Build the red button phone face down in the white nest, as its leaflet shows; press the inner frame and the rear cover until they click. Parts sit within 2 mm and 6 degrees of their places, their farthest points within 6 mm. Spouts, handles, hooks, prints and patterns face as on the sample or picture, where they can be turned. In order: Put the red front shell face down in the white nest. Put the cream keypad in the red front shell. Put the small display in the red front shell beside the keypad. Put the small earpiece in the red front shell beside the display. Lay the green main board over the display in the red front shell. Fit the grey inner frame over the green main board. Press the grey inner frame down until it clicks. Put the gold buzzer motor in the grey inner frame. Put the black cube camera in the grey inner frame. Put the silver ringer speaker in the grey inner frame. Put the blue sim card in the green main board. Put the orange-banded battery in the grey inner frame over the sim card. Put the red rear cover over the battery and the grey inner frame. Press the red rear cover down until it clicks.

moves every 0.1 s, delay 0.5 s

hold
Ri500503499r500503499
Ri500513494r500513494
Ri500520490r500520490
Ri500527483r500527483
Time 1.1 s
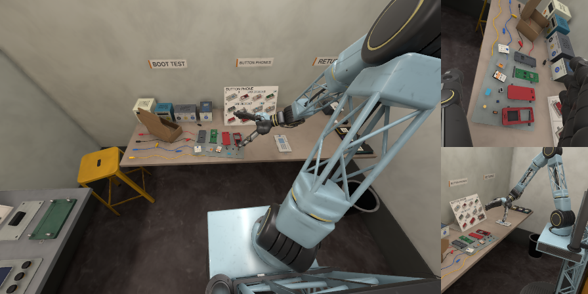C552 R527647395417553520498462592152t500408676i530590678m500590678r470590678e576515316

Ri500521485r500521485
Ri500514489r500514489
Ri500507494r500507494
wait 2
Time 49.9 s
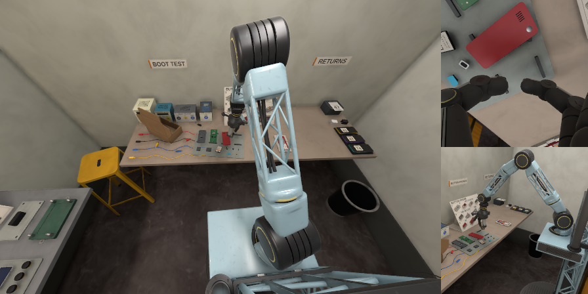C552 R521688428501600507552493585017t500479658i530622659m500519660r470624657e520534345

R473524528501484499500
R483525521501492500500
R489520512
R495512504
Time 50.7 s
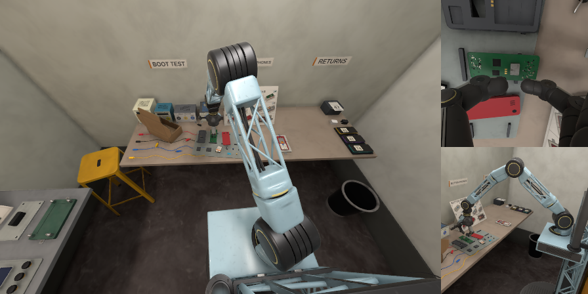C552 R487698442501600509502491600017t500479658i530622659m500519660r470624657e507548353

R500507500
R500510499
R500509500
R500507500
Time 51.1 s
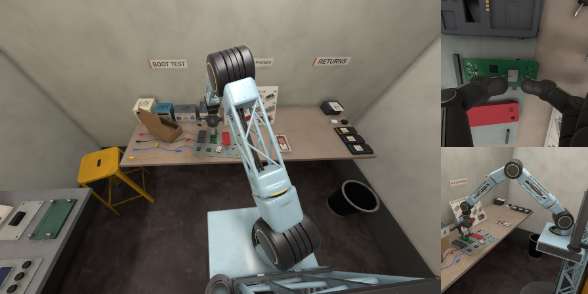C552 R486699442500600510502490599017t500479658i530622659m500519660r470624657e506550355

R500504500
R500502500501500499500
hold
R500500500500500500500
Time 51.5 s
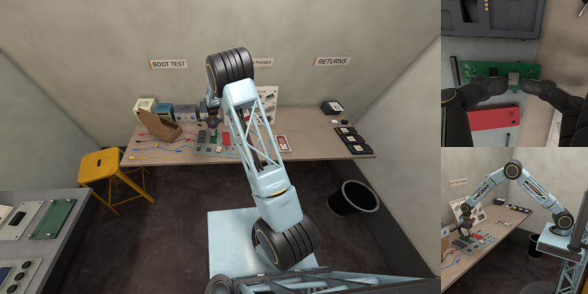C552 R486702442501599511502489599017t500479658i530622659m500519660r470624657e505551356

R501500500t500502500i500502498m500498500
Rt500505500m500495500
Rm500495500
Rt500504500i500503497m500495500
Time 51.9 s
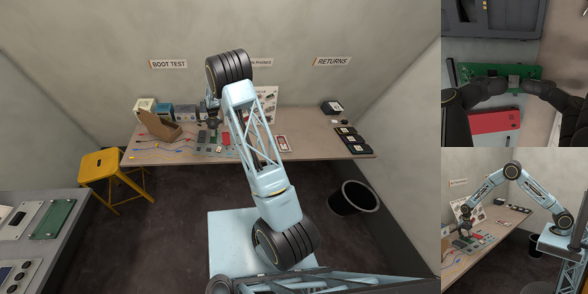C552 R486704442501599511502489599017t500479658i530622659m500519660r470624657e504552356

Rt500504500m500495500
Rt500500499i500503497m500498498r500500501
Rt500501498i500501499m500495497r500497503
Rt500503497i500497503m500492495r500493506
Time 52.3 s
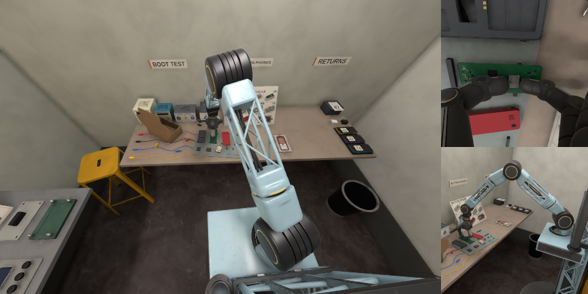C552 R486704442501599511502489599011t500481658i530622660m500516660r470624657e504552356

Ri500493505r500493506
R500498500t500505497i500492506m500492496r500492506
R500497500i500492506r500492506
R500494500i500492505r500492506
R500491500r500492505
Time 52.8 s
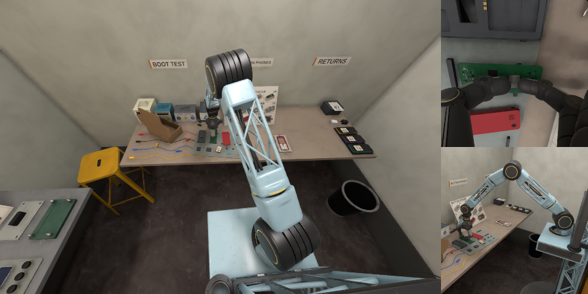C552 R486704442501599511502489599009t500482658i530620661m500514660r470624657e504552356

R500488500r500492505
R500487500i500494503r500492505
R500491500i500493504r500492505
hold
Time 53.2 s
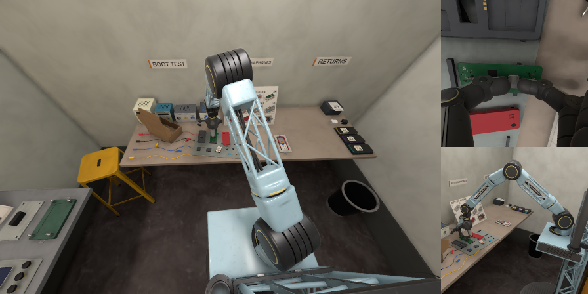C552 R486704442501599511502489599009t500482658i530612667m500514660r470614665e504552356

Ri500495502
hold
R501499499
R506493496i500497501
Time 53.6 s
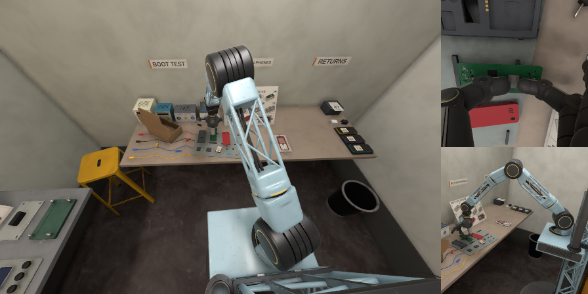C552 R486699442501599511502489599009t500482658i530605672m500514660r470605671e505550354

R512485492
R520478482500499500500
R526476473
R536479470
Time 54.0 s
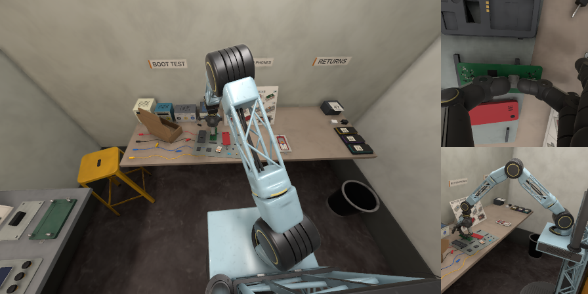C552 R486699442501599511502489599009t500482658i530597675m500514660r470599675e505549354

R546484474499499500500
R554492480498498500500
R556497487
R557500492498499499500
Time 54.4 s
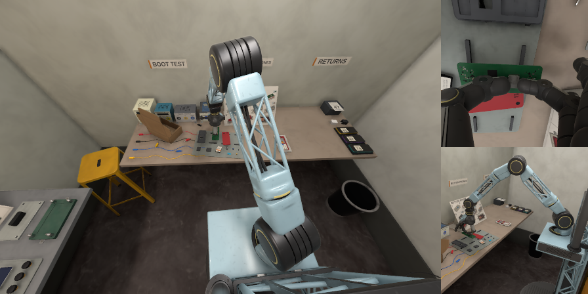C552 R492692437501599511502489599009t500482658i530595676m500514660r470599675e508544350

R557502495498499499500
R558504498498499500500
R558505500
R558506501499500500500
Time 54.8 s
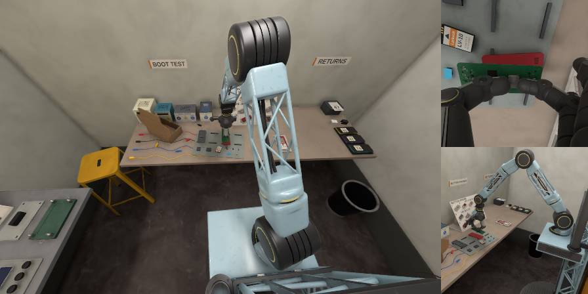C552 R511687428500599511500489599009t500482658i530594676m500514660r470599675e519533344

R557506501499500500500
R557507502499499500500
R557508503499499500500
R557508503
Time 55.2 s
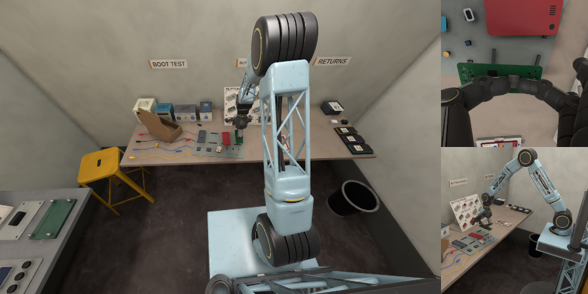C552 R534688426500600508498492600009t500482658i530594676m500514660r470599675e533531345

R557508503499500499500
R558508502499500499500
R557510502499499500500
R557510500499499500500
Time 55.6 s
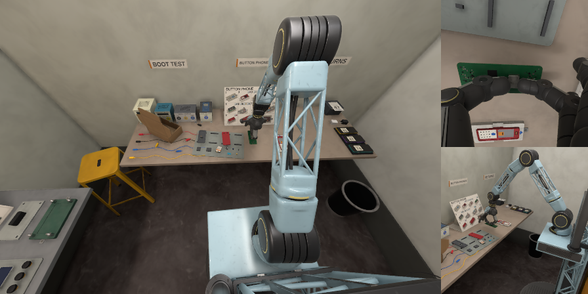C552 R558691426500600507497493600009t500482658i530594676m500514660r470599675e547532348

R556510498499500500500
R552511496499500500500
R548512494499500500500
R538510493
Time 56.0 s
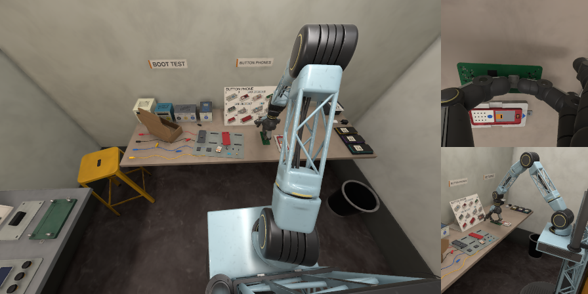C552 R578694427500600506497494600009t500482658i530594676m500514660r470599675e560536351

R525508494
R512504497
hold
hold
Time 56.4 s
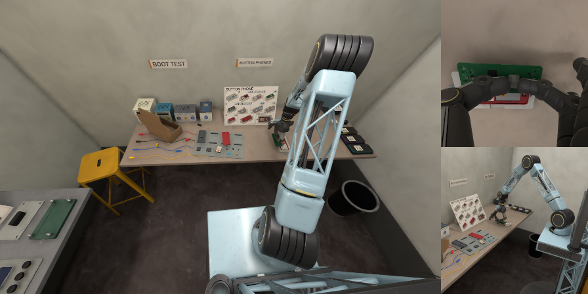C552 R601698427500600504496496600009t500482658i530594676m500514660r470599675e574542353

hold
hold
R499503500499500500500
R499505500
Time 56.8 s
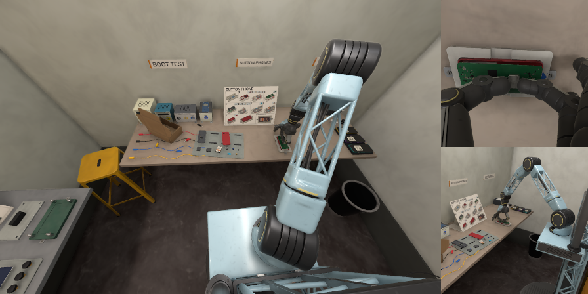C552 R613702424500600503496497600009t500482658i530594676m500514660r470599675e582545353

R499507500499500500500
R500505499t500504498m500494497
R500503499t500501499m500498499
Rt500499500m500501500
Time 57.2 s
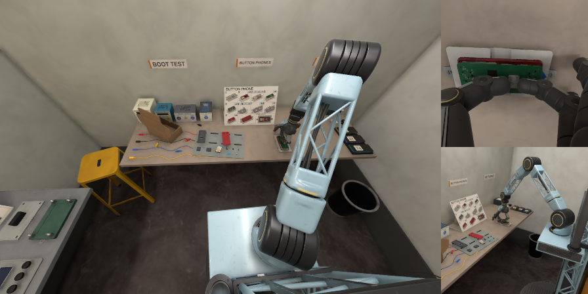C552 R612702425500600503496497600009t500482658i530594676m500514660r470599675e581545353

hold
Rt500498500m500502500
Rt500499500i500511494m500502500r500510494
Ri500520489m500502500r500515491
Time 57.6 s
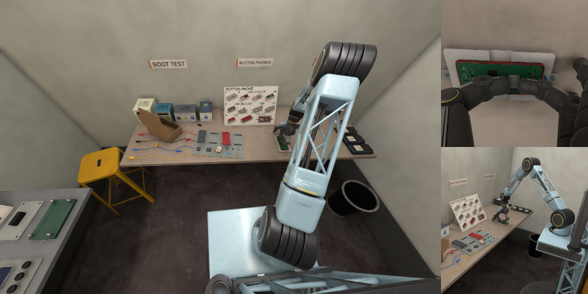C552 R612704425500600502496498600009t500482658i530594676m500514660r470599675e581546355

R500499500i500520488r500519487
R500497500i500514491r500512491
R500494500i500511492r500509493
R500491500i500509493r500507494
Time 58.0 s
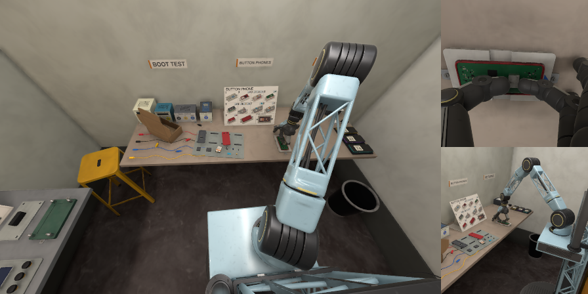C552 R612704424500600502496498600010t500481658i530594676m500515660r470599675e581547355

R500487500
R500486500i500503497
R500490500
Ri500501499r500501499
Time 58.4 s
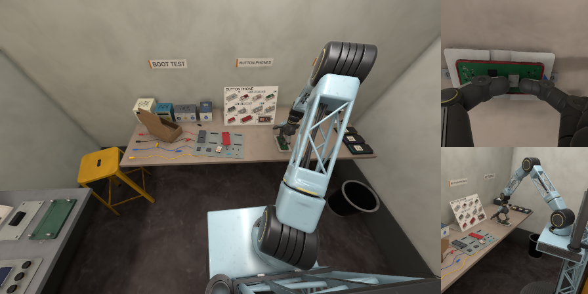C552 R612703424500600502496498600013t500481658i530617663m500517660r470618663e581546355

hold
hold
R491496500500503500500t500499500m500502500
R480492501500507500500t500495500m500505500
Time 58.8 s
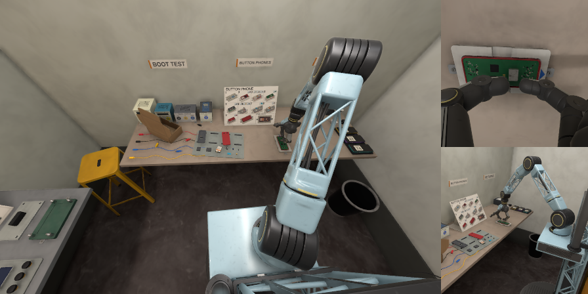C552 R612698425500600502496498600013t500481658i530624658m500517660r470624658e581544353

R464490503500512500500t500492500m500508500
R454490504499516500500t500489500m500510500
R446492503499518500500t500488501m500511500
R443494504499518500500t500488502m500512502
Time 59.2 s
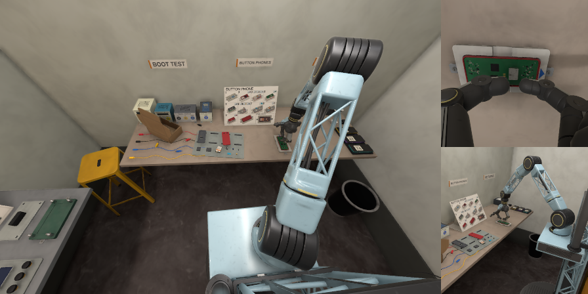C552 R612698424500600502496498600013t500481658i530625657m500517660r470624657e580543352

R442495504500518500500e455495501
R442497504500518500500e455497501
R442498504500518501500e457498500
R442498503499517501500e459499500
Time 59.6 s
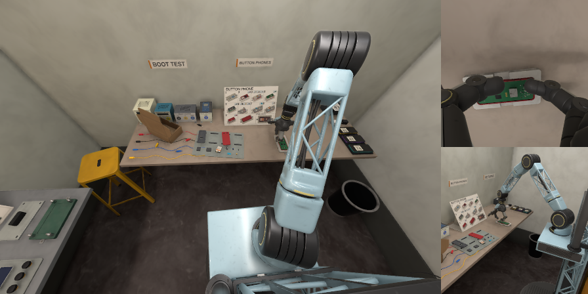C552 R597694425500600502515498599030t500472658i530625657m500526660r470625657e571540352

R442499504499517500500
R441500504499517500500
R442500504500517500500
R443501504500517500500
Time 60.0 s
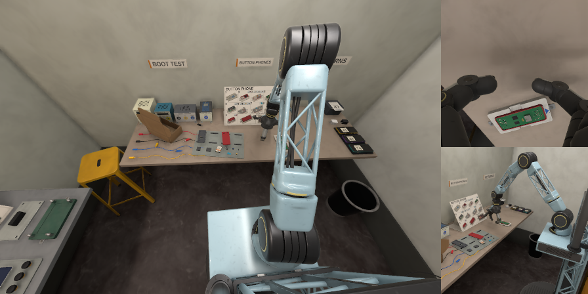C552 R576692427501600502537498593049t500463659i530625657m500535662r470625657e553537352

R442501504500517500500
R442501504500517500500
R442501504500516500500
R443501504500516500500
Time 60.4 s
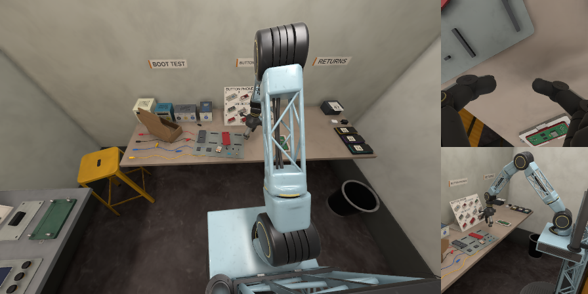C552 R553692429500600501559499581051t500462660i530625657m500536662r470625657e535537352

R442503504500517501500
R442502504500518501500
R442503504500517500500
R442504504500517500500
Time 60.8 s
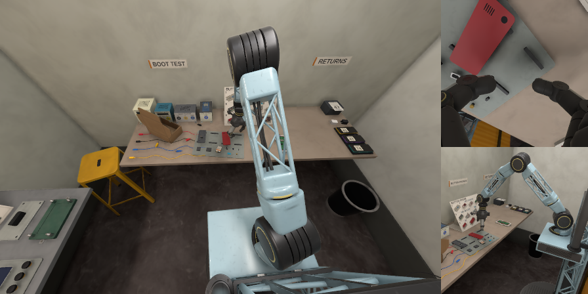C552 R526692430501600501579499561051t500462660i530625657m500536662r470625657e519539350

R442506504500518500500
R444506504500518500500
R446508504500518500500
R451510504500517500500
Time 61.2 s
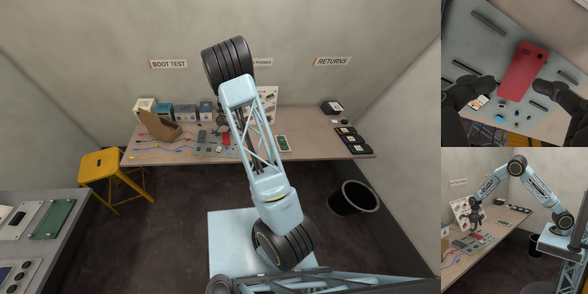C552 R502693432500600500592500540051t500462660i530625657m500536662r470625657e503544348

R463511503500513500500
R474509502500509501500
R488505501501505501500
hold
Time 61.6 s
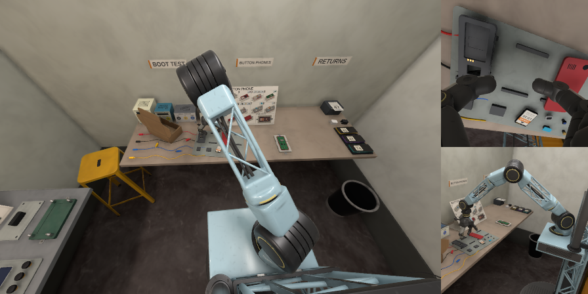C552 R479695434501600500599499516051t500462660i530625657m500536662r470625657e488551345

hold
hold
hold
hold
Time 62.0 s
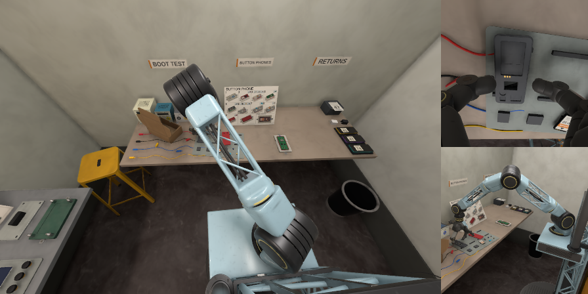C552 R465699435501600499600499499051t500462660i530625657m500536662r470625657e478559344

R500503500
R500507500
R500510500
R500509500
R500507500
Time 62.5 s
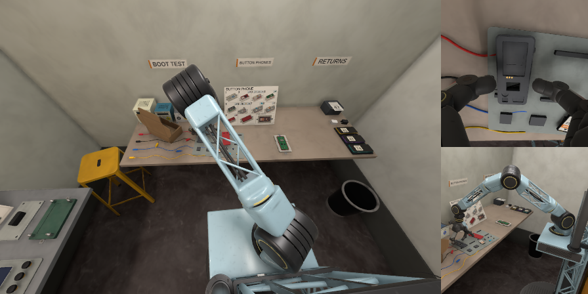C552 R464700435501600500600499498051t500462660i530625657m500536662r470625657e477559344

R500505500
hold
hold
R500500499t500502498m500498498
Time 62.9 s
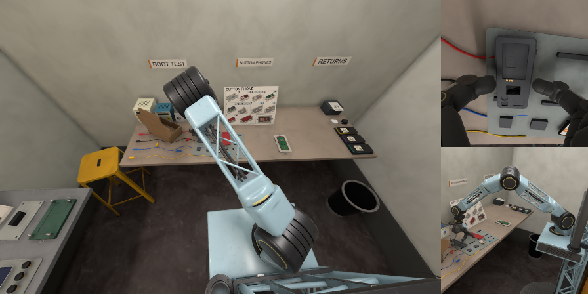C552 R464702435501600500600499498051t500462660i530625657m500536662r470625657e477561345

Rt500506498m500495498
hold
Rt500499501m500501500
Rt500499500i500497503m500498499r500497502
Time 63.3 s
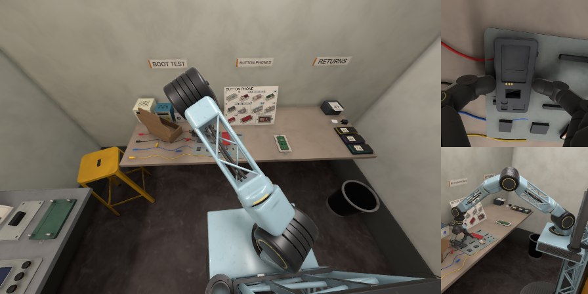C552 R464704435501600500600499498051t500462660i530625657m500536662r470625657e476562346

Ri500494505r500493506
Rt500501499i500493506r500493506
R501499500t500502498i500492506m500497499r500494505
R501497500i500493505r500493505
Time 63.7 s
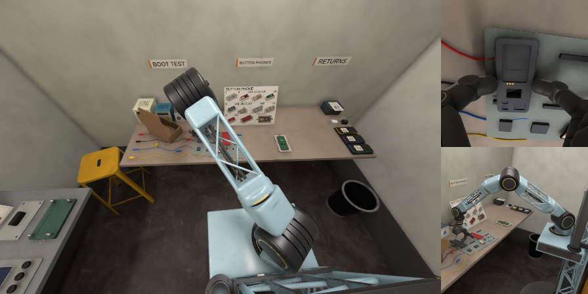C552 R464704435501600500600499498046t500465659i530625657m500534661r470625657e476562346

R500493500t500502499i500494504
R500490500i500496503r500495503
R500488500
R501488500
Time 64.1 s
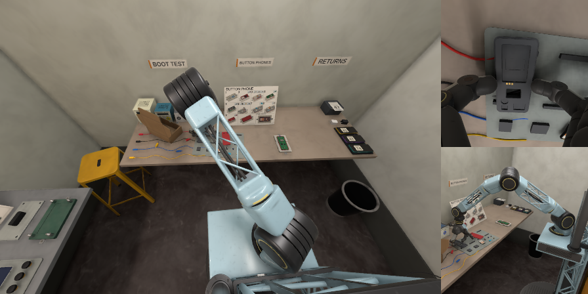C552 R464704435501600500600499498047t500464659i530619662m500533660r470618662e476562346

R500492500
hold
hold
hold
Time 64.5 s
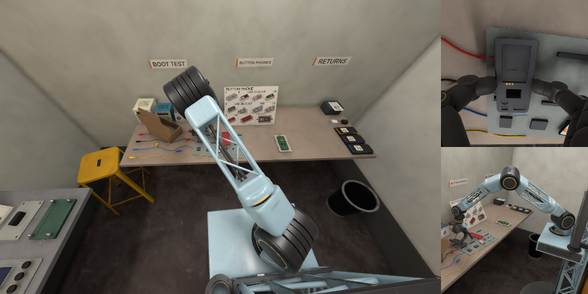C552 R464701435501600500600499498047t500464658i530612667m500533660r470611667e477561345

R508496500500494500500m500496498
R516493499500488500500t500504498i500496503m500493497r500496503
R529491497500480501500t500505498i500492505m500492497r500493504
R537491495500474501500i500492505r500492505
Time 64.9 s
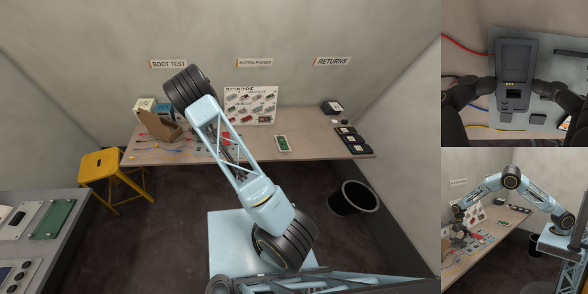C552 R464699434501600500600499498047t500463658i530611667m500533660r470610667e477559344

R546491495500469500500i500493504r500492505
R550492495500468500500i500494503r500492504
R553495494500467500500r500493503
R555497494499467500500i500496502r500495502
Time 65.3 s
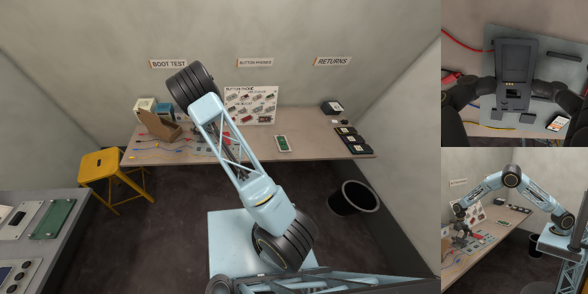C552 R468697434501600500600499509047t500463658i530609669m500533660r470609669e479557344

R555497494499467501500i500496502
R556497494500467501500
R557498494500467500500
R556499494500467500500
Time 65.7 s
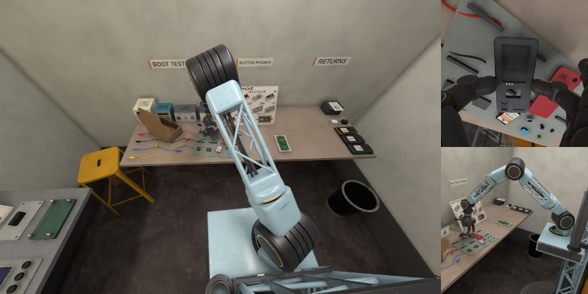C552 R487694432500600501587500550047t500463658i530600674m500533660r470598675e494548347

R556500494500468500500e544491503
R557499494500468500500e545492502
R557499494500468500500e546494501
R557501494500467500500e547495501
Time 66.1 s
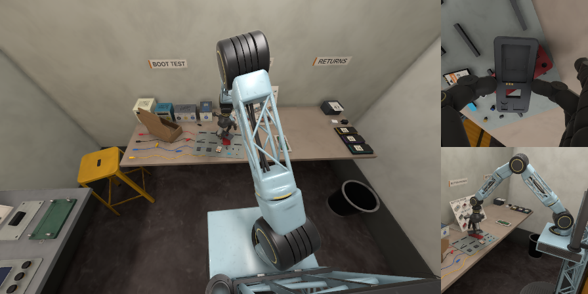C552 R510693430499600500554500584047t500463658i530596676m500533660r470595676e512541350

R557501495500467501500e548497499
R557501495501467501500
R557502494501468500500
R557502494501468500500
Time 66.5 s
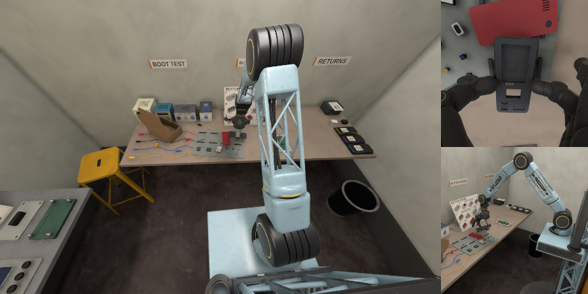C552 R533693427499600500510500599047t500463658i530596676m500533660r470595676e531537351

R556502494500467500500
R556503494500467500500
R555503494501467500500
R554504494501467500500
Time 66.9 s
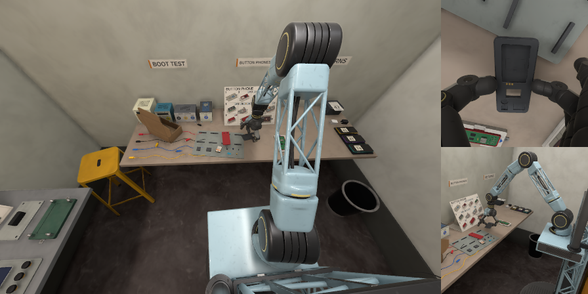C552 R556694425498600500464499593047t500463658i530596676m500533660r470595676e551536351

R554505495501467500500
R552507495501467500500
R548508495501469500500
R542510495501472500500
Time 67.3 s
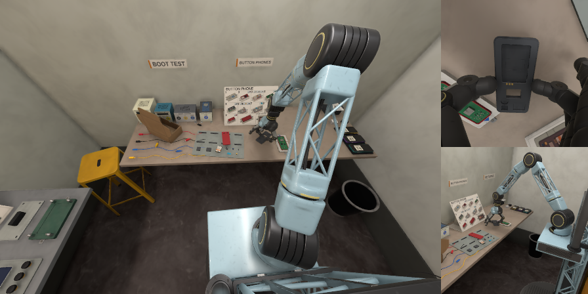C552 R579695422498600500426499567047t500463658i530596676m500533660r470595676e570537349

R531509497501478500500
R520508498501484500500
R509504500501492500500
R503501500
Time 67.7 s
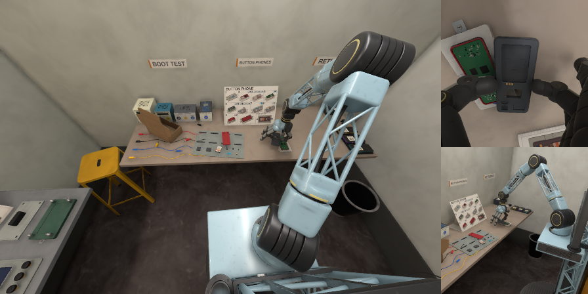C552 R598697421498600500405498531047t500463658i530596676m500533660r470595676e590540345

hold
R500500499500500500500
R500500500
R500500500
